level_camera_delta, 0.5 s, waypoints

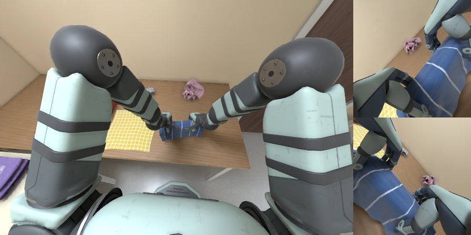R 81 561 339, -13 99 -2, -16 0 99, 55, tips 13 3 104, 17 71 106, 3 69 105, -11 68 102. L -39 559 340, 13 99 -2, -13 -1 -99, 50, tips 14 8 104, 18 -57 106, 3 -52 106, -10 -48 103. Base. Head 5 55. Camera 640, 0 82 57, 100 0 0

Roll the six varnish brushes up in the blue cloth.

R500500500500500499485t500513500i500497500m500494499r500497500 L500500500500500501485t499486503i500509498m500504498r500502499 B500500500
